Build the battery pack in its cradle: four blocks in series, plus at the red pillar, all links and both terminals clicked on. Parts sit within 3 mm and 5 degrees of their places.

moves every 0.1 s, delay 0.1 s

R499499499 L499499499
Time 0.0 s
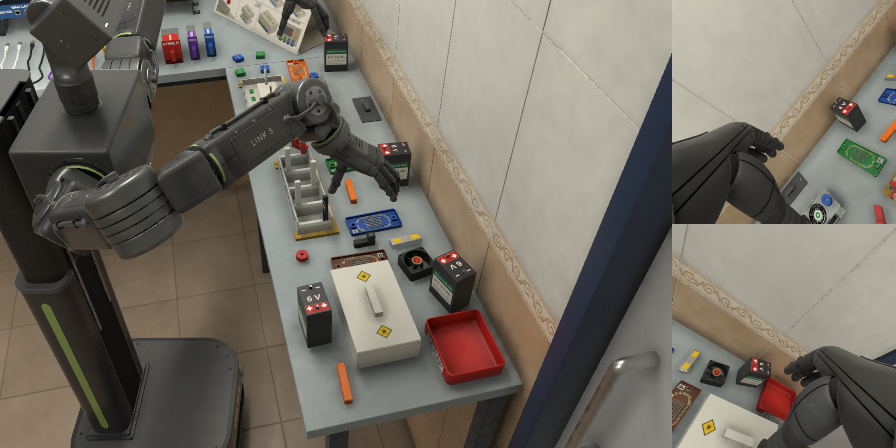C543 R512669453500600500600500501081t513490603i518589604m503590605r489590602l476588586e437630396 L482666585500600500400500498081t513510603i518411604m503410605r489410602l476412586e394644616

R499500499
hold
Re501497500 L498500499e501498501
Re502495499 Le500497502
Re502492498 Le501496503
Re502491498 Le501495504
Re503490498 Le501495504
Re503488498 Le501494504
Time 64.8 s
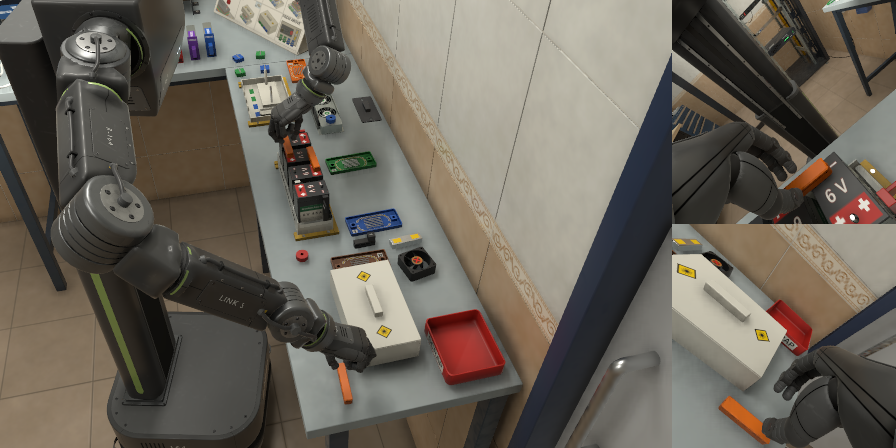C543 R506725404500600500598500518027t512520605i520559606m506559605r492534555l482533550e429630391 L474710545500600500597500525012t513474604i520450605m505449605r492466555l482467550e478630609

Lt500496500i500503500m500504500
L499502501t500496500
L499505501t500495498i499503499m500503499
L499509501t502483493i498509497m499508496r500500498l500499498
L499512501t500497499i500501499m500502499r500499500l500499500
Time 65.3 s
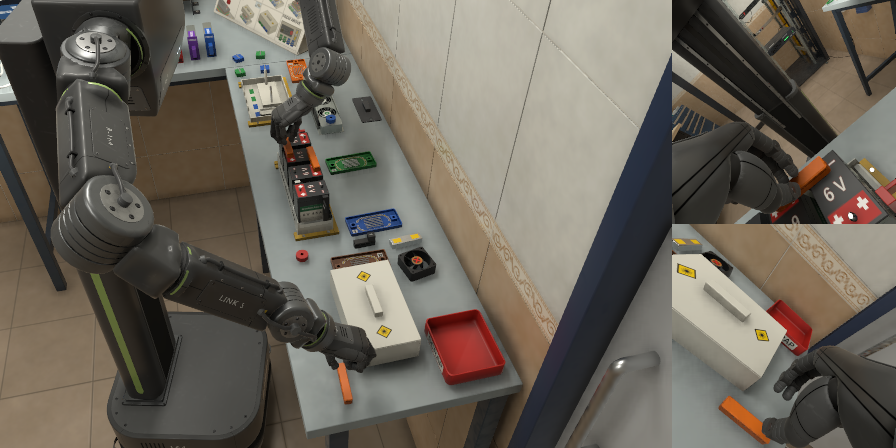C543 R506725404500600500598500518027t512520605i520559606m506559605r492534555l482533550e429630391 L474711545500600500597500525000t513465602i519455604m505455604r492466555l482467550e478631608

L499513501t501489496i499505498m500505498r500499498l500500499e502504496
Lt500498500i500500501m500500501r500500497l501500498
L501512502t501489496i499505499m500504498
Lt503479489i498509496m499509495r500500498
Lt503480490m499508495r500500498l500500498
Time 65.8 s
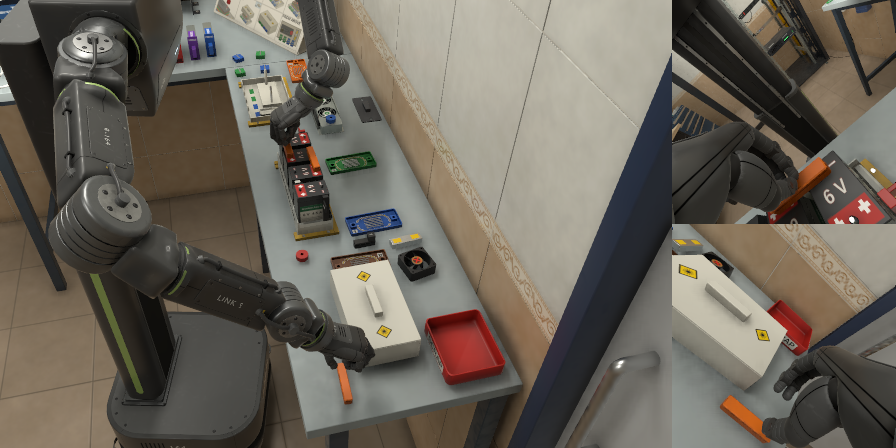C543 R506725404500600500598500519027t512520605i520559606m506559605r492534555l482533550e429631391 L473712544500600500597500524000t513462602i519457603m505458603r492466552l483467547e478631607

Lt502485493i498506498m499505497r500500498
Lt502489495i499505499m500503498r500500498l500500498
L502509502t502491496i499504499
L502502502t502497499i500500501m501499500r499500500l501500500
L502494502t500508502i501492502m501491502r500500503l500500503
L502492502t500516503i501487502m501487502
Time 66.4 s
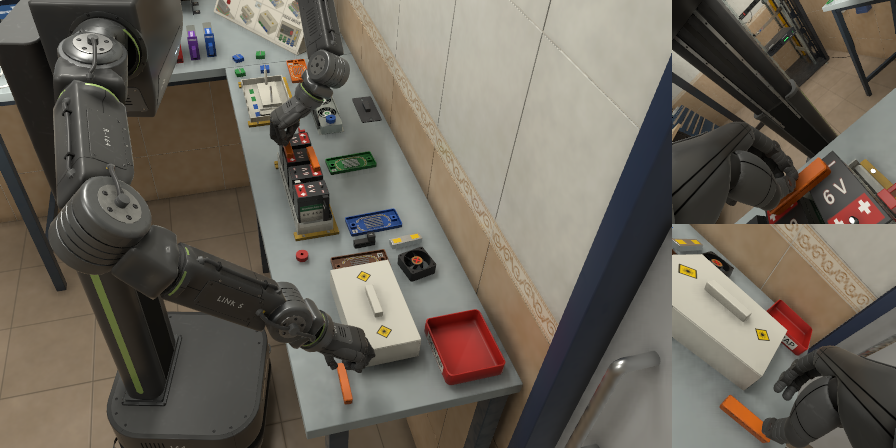C543 R506725404500600500598500518027t512520605i520559606m506559605r492534555l482533550e429631391 L474712545500600500597500524000t513462602i519455604m505456603r492466550l482467546e478631608

Lt500516503i501487502m500488502
Li500492501r500500502l500500501
L497498501i500497500l500500501
L498505501m500499500r500500502l500500501
L499511501l500500501
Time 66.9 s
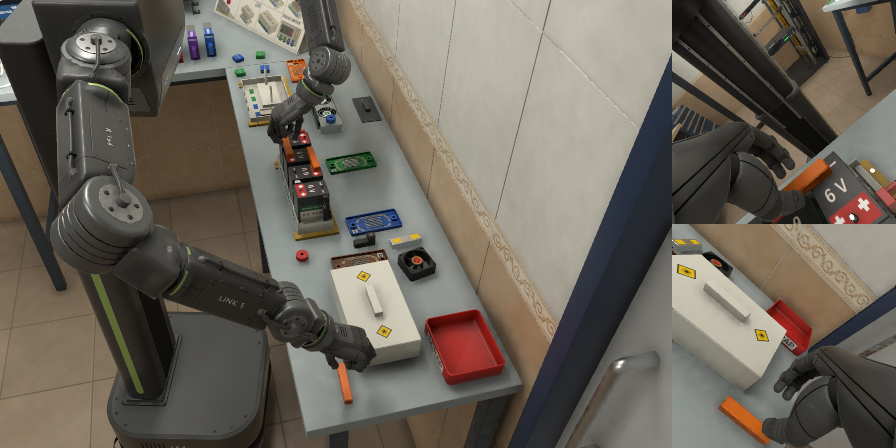C543 R506724404500600500598500518027t512520605i520559606m506559605r492534555l482533550e429631391 L474710545500600500597500525022t513478605i520443605m505444605r492466554l482467548e478630608

L500511501r500500502l500500501
hold
L499503501l500500501
hold
hold
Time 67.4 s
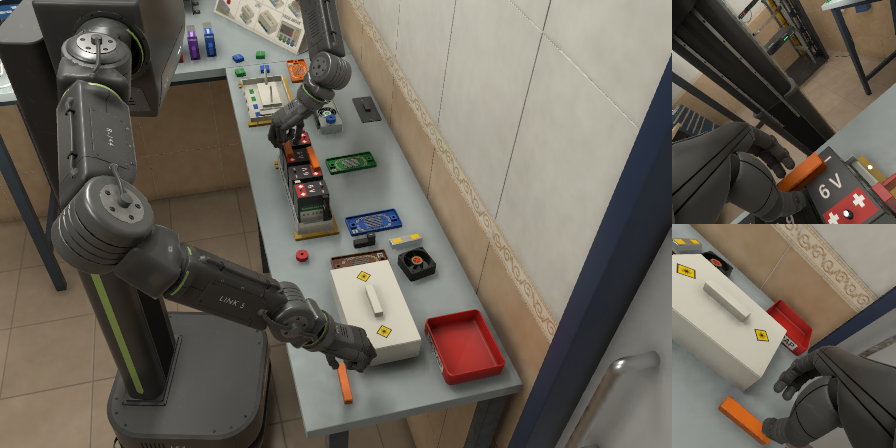C543 R506725404500600500598500518027t512520605i520559606m506559605r492534555l482533550e429631391 L474713545500600500597500525023t513478605i520443605m505444605r492466556l482467550e478632608

hold
R498506502500501500500 L499502501t500495499i500502500m500503500
R497514503 L499504501t500494499i500504500m500505500
R497526503 L499504501t500494500i500504500
R497534503 Li500504500m500503500
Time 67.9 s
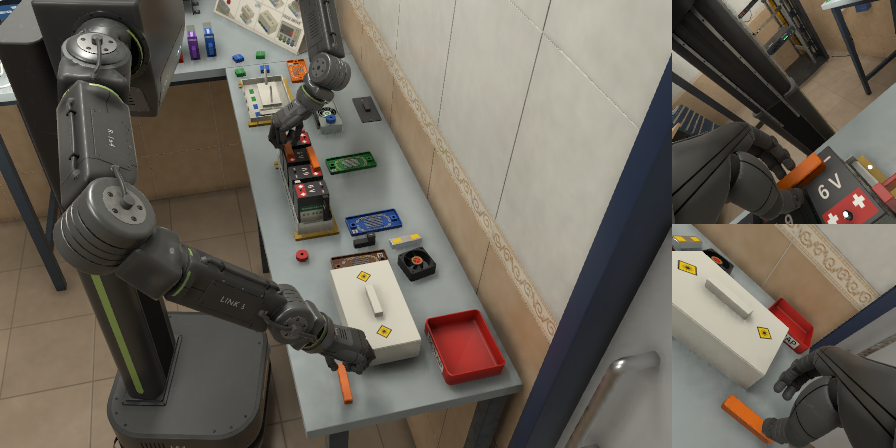C543 R506728405500600500598500518027t512520605i520559606m506559605r492534555l482533550e430632392 L474714545500600500597500525015t513473604i520446605m505447605r492466556l482467550e478632607

R497534502 Lt500499500i499500500m500501500r500500499
R498529501 Lt500495498i499501500m500503499r500500498l501500498
R498518501 L499498501i500501499m500503498r500500497
R499509501 L499495501t500493498i500504499m500505498
R499503501 Lr500500498l500500498
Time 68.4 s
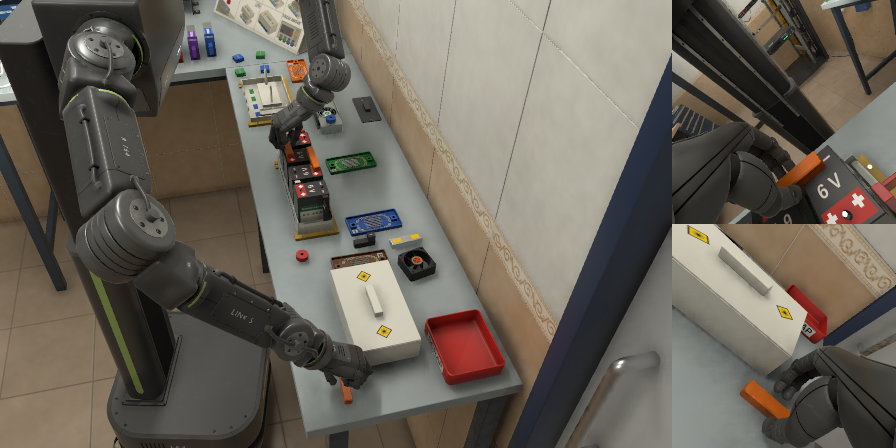C543 R505739405500600500598500518027t512520605i520559606m506559605r492534555l482533550e434639394 L474714545500600500597500525012t513472604i520447605m505447605r492466553l482467548e478632608

Lr500500498l500500498
Lm500506498r500500498
Lr500500498l500500498
Lr500500498
hold
Rt500504500i500496500m500497500 Lt500495499m499504499
R498501502t500506500i500494500m500495500 Lt500498500i500501500m500501500
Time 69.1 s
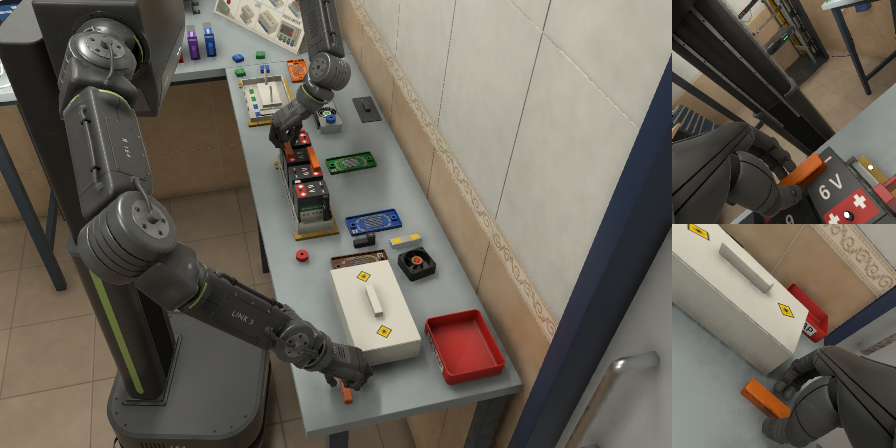C543 R505739405500600500598500518027t512520605i520559606m506559605r492534555l482533550e434639394 L474713545500600500597500525012t513472604i520447605m506448606r492466550l482467545e478632608

R498503502t500506500i500494500 L499498502t500501500i500499500m500499500r500500501l500500501
Rt500505500i500496500m500495500 L499489503t500501500i500499500
Rt501511497i500494498m500495498r500500499l500500499 L500478507500497500500t500502500i500498500m500498500e496485510
Rt500501500i500499500m500498500r499500500l501500500 L502467521500489500500t500503500i500497500m500498500e484477529
R499498501 L505462536500480500500t500507500i500493500m500494499r500500502l500500501e471475544
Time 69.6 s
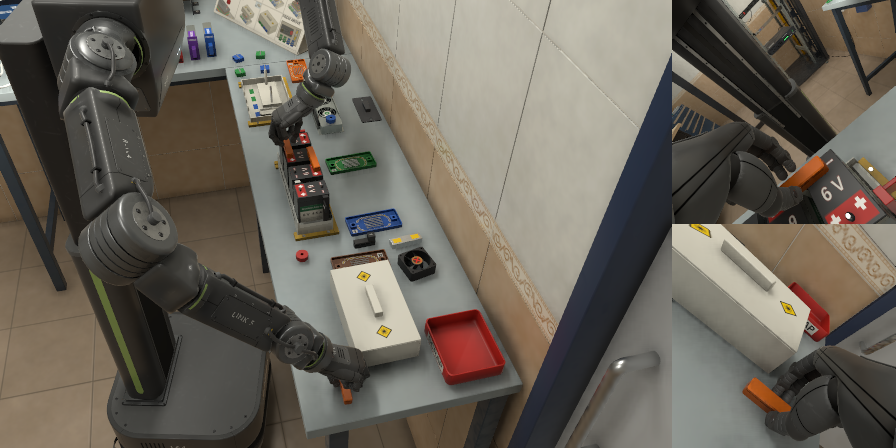C543 R505740405500600500598500518012t513528604i520552605m506552605r492534555l482533550e434640394 L474709546500600500597500526016t513474605i520446605m506446606r492466551l482467546e477628611

R499493501r500500501 L507468552500471500500t500508500m500493499r500500503e454480559
R499485502 L508481562499465500500l500500502e444489560
R499468502t500501499m499499500 L509499566499462500500r499500503l500500502e440498555
R499452502t500502499m499498500 L509516565500462500500l500500503e445505543
R498439505 L508535554500468500500t500501500l500500501e461511527
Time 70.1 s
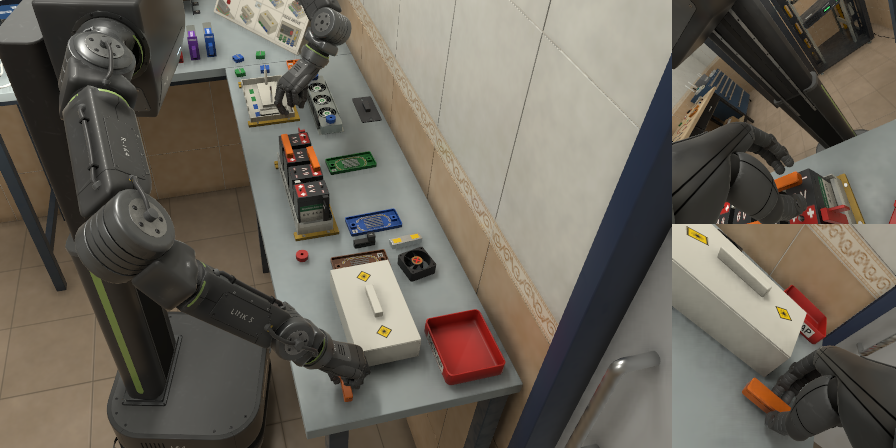C543 R505734405500600500598500518014t512526605i520552606m505552605r492534556l483533550e431635392 L478701566500600499578500563031t513482605i520439605m506438605r492467554l482467548e456624633

R496433512 L505549542501476500500l500500501
R493435526 L503551526501485500500
R490443540i500499499 L501544515501492500500
R487458555500499501500t500503499m501499499 L500529507
R485473565t500503500 L499516503
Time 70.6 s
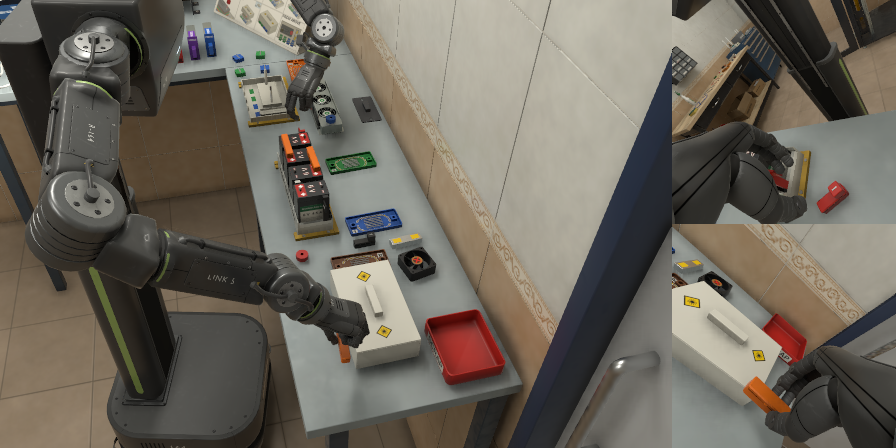C543 R504710413500600500598500518013t513526604i520552605m505552606r492534556l483533550e420627389 L480718580499600500558500582031t512482605i520439605m506438605r491467555l482467549e452630635

R484486572500499500500
R483494575i500499500e522505504
R482497576e531506507
R483498576501499500500t500503499i500498500
R482499576
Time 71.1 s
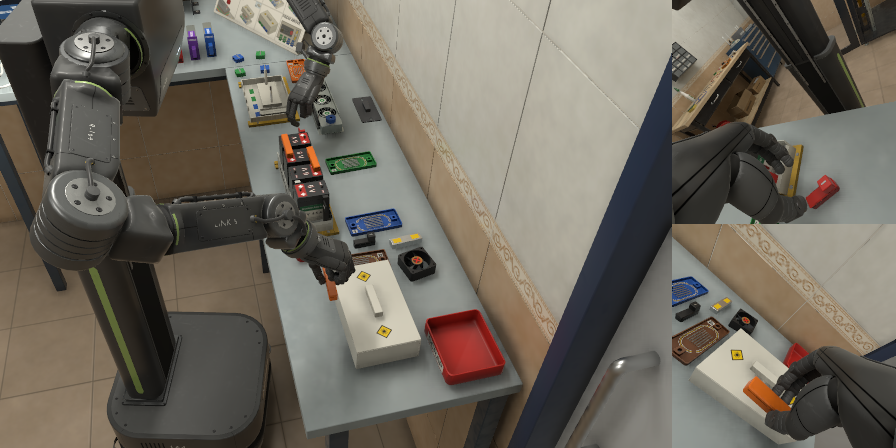C543 R497706441500600499598500519013t513527605i520552605m506552605r492534556l483533550e427628391 L480721580500600500557500582031t512482605i520439605m506438605r491467555l482467549e452631635

R482499576501499500500
R482499576 L499499500
R482499576500499499500m499498499e558522531
R482499576i500498499e561524539
R482499576500499500500t500504499e561526548
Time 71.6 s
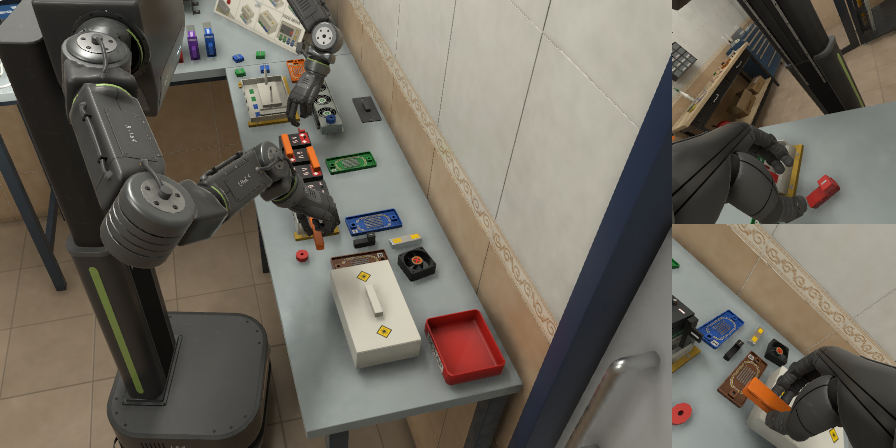C543 R491706471500600499598500520013t513527605i520552606m505552605r492534556l483533550e448636400 L480721580500600500557500582031t512482605i520439605m506438605r491467555l482467549e452631635

R481499576e558529556
R481500576501499500500m500498500e558522565
R481502577501498500500e567496582
R482505573t501504499e568472595
R485510559e554468587
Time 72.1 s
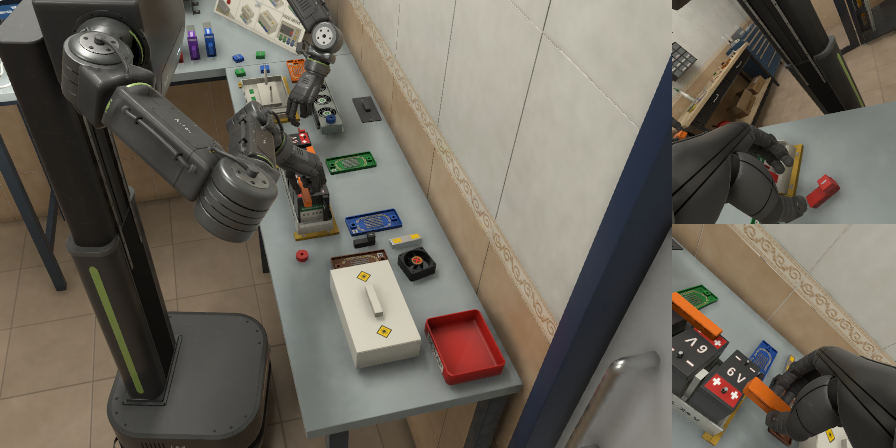C543 R484706502499600500598500521012t512527605i520551605m505552606r492534556l483533550e474641428 L480721580500600500557500582031t512482605i520439605m506438605r491467555l482467549e452631635

R489514542e533481568
R493512524e516492540
Re506499519
hold
hold
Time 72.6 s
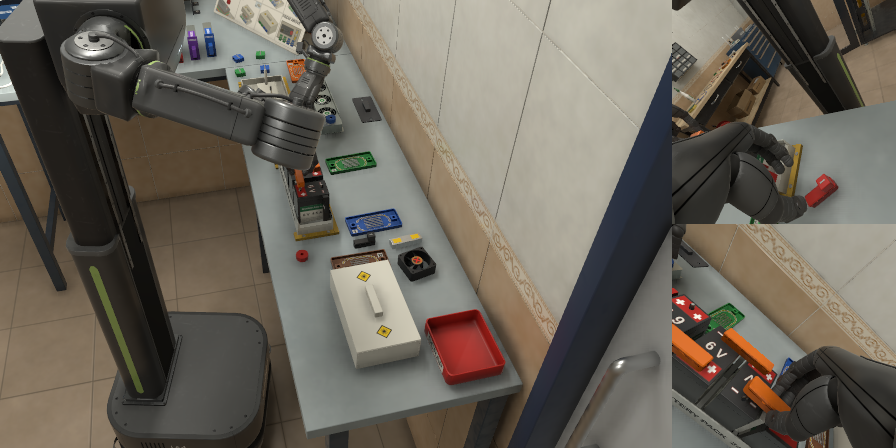C543 R481710516500600500598500522012t513527605i520551605m505552606r492534556l483533550e482636445 L480721581500600500557500582031t512482605i520439605m506438605r491467555l482467549e452631635

Rt500505499m501498499
Ri499499500
hold
Ri499498500
R499499497 L499499498
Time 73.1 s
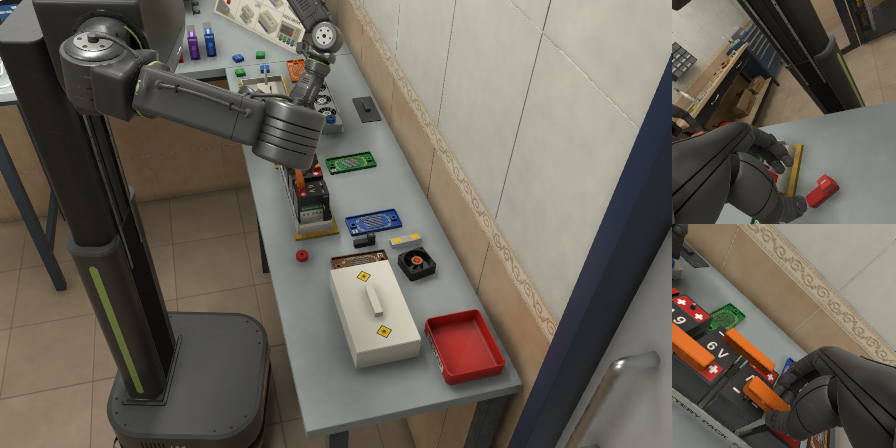C543 R481710516500600500598500522012t513527605i520552605m506552606r492534556l483533550e482636445 L480721580500600500557500582031t512482605i520439605m506438605r491467555l482467549e452631635

R499500496m499498499 L499498497
hold
Rt500504498m499498498 L499499498
hold
hold
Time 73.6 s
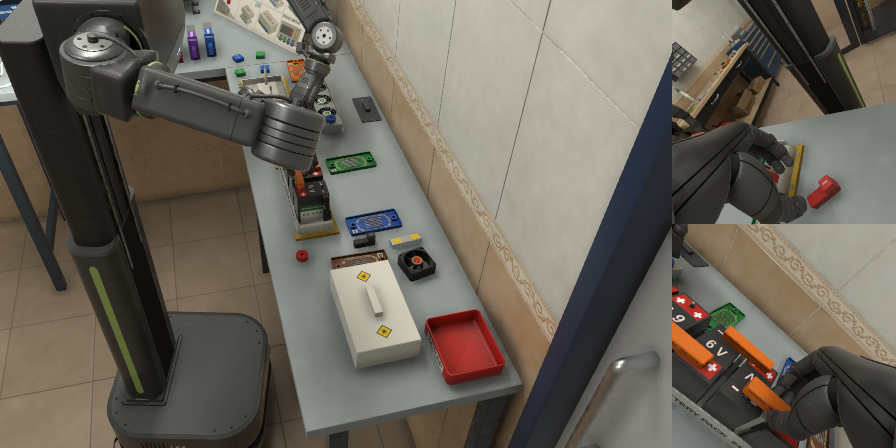C543 R481711515500600500598500522012t513527604i520552606m505552605r492534556l483533550e482636445 L480721580500600500557500582031t512482605i520439605m506438605r491467555l482467549e452631635

hold
Ri500496499m500499500r500500499
R498500498t501511497i499492498m500496499r500500498l500500498
R498503498500501500500t502519493i499489496m500492497r500500497
R497507498t503521492i498489496m500490496l500500498
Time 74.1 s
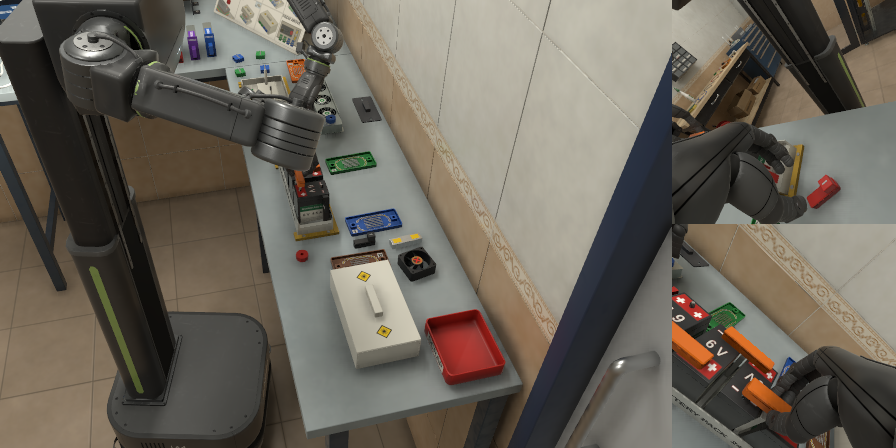C543 R481711515500600500598500522011t512528604i520551606m505552605r492534555l482533549e482636445 L480721580500600500557500582031t512482605i520439605m506438605r491467555l482467549e452631635

R498509499t503518493i498490496m499492496r500500498l501500498
R498509499t502515495i499492497m499493497r500500498l501500498
R498506499t502512497i499493498m499495498r500500498
Rt502510497i500494498m500496498r500500498l500500498
Rt501507498i499496499m500498499r500500498l500500498
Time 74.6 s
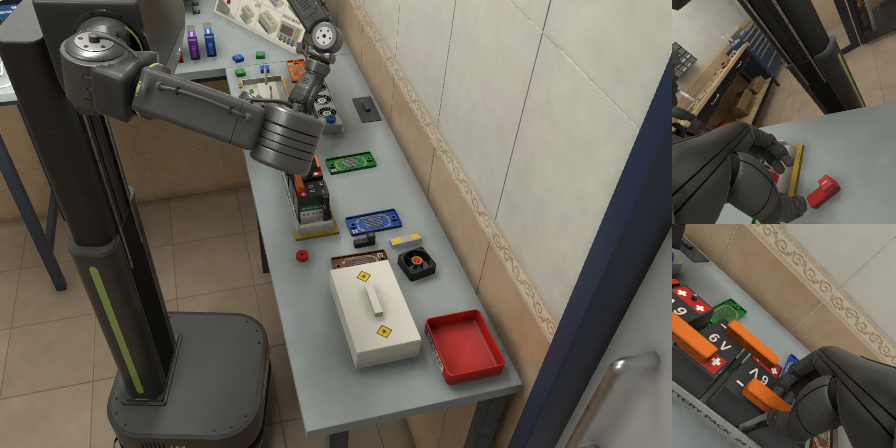C543 R481714515499600500598501521011t513528604i520550605m505551605r492534551l483533547e482639445 L480721580500600500557500582031t512482605i520439605m506438605r491467555l482467549e452631635

Rt501505499i499497499r500500498
Rt501504499i499498499m500499500r500501498l500501499
Rt501503499m500499500r499501500
R499500499t500502500i500499500r500501500
R499501499t500501500i500499500m500499500r500499501l500499500
R499502499t500499500i500501500m500501500
Rt500499500m500502500
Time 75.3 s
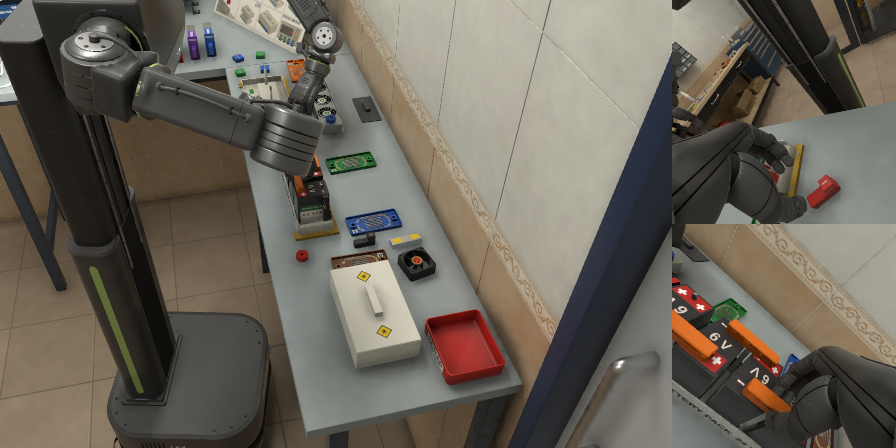C543 R481714515500600500598500521013t513526605i520551606m505552605r492534550l482533545e482639445 L480721580500600500557500582031t512482605i520439605m506438605r491467555l482467549e452631635

R499498499t500498500i500502500m500503500
R498488498500499499500t500497500i500503500m500503500e503487502
R498481498t500497500i500504500l500500501
Ri500504500r500500502l500500502
R498490499m500501500
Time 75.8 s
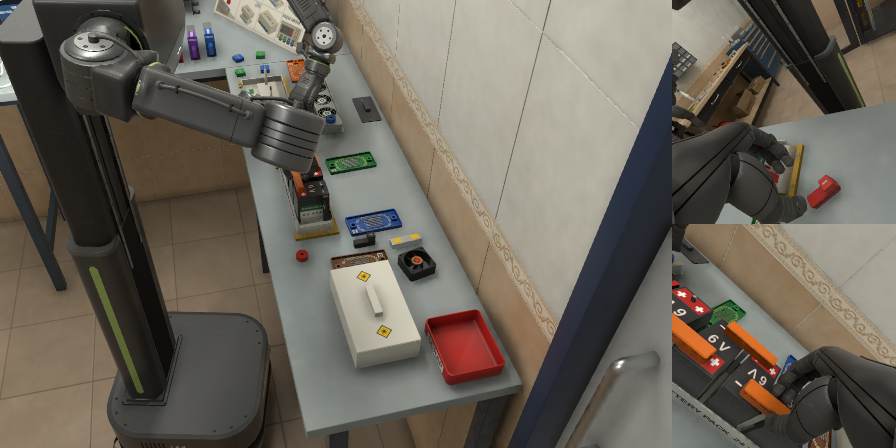C543 R481712515500600500598500521019t512523605i520555606m505555605r492533550l482533545e482636445 L480721580500600500557500582031t512482605i520439605m506438605r491467555l482467549e452631635

R499496499i500501500l501499502
Rr500500502l500500501
Rl500500501
Rr500500502l500500501
Rt500505500i500495500m500496500r500500503l500500503
R499500499i500494500e502494503
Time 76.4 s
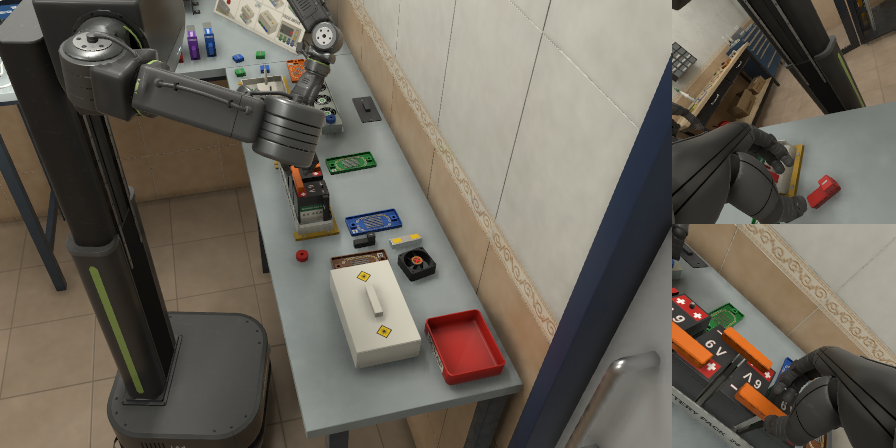C543 R481710515500600500598500522022t512522605i520557606m505556605r492533554l482532548e482635445 L480721580500600500557500582031t512482605i520439605m506438605r491467555l482467549e452631635

R499501499t500505500i500494500m500495500e503491507
Rt500505500i500494500m500495500e503490509
R499501499t500505500m500495500
R499501499t500504499i500497499m500499499
R499503499t502516494i498491497m499493497r500501498l500501498
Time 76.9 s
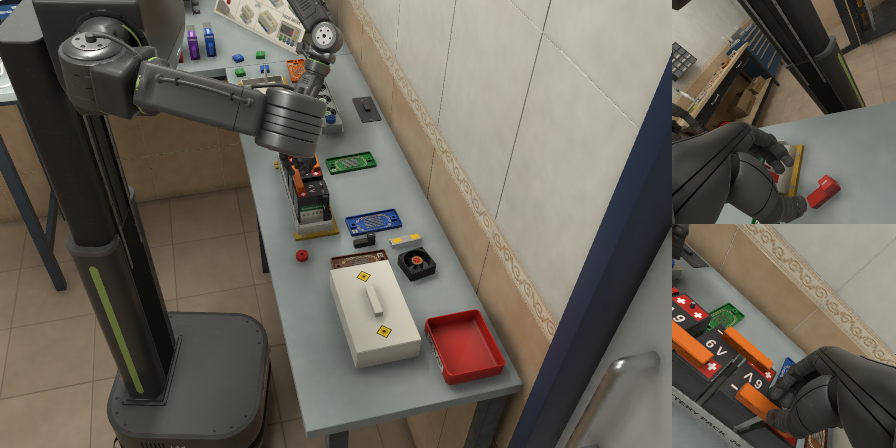C543 R481710515500600500598500522006t513530605i520548606m505549605r492533556l482532550e483632447 L480721580500600500557500582031t512482605i520439605m506438605r491467555l482467549e452631635

R499506499t500501500i500499500m500499500r499500500l500501500
R498510499e501503503
R498512499r500500501e500506504
R498513499t500496501i501503501
R498514499
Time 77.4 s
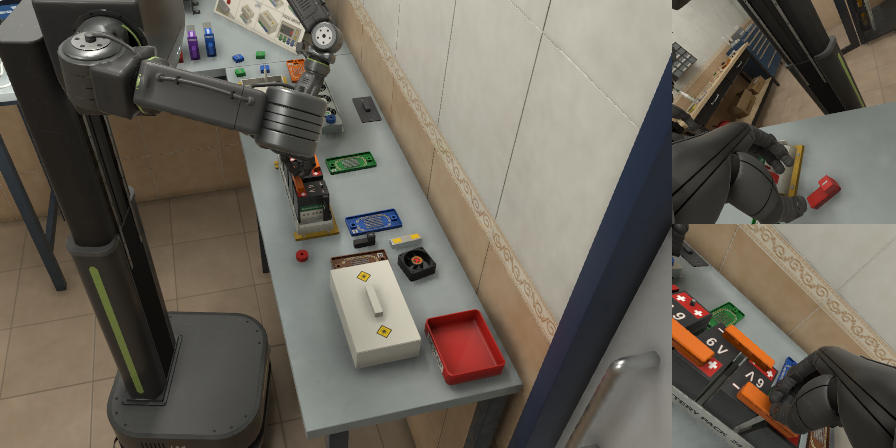C543 R481711515501600500598499522000t513535603i519545605m505547604r492534556l482533550e483632448 L480721580500600500557500582031t512482605i520439605m506438605r491467555l482467549e452631635

Rt500495502i501504501
Rt500494502m500501501
Rt500493502i502505501
Ri502505502
Rt500491503m500501502
R498509498t500484503i502512502m500507502
R498501498t500478502i502518501m500513501
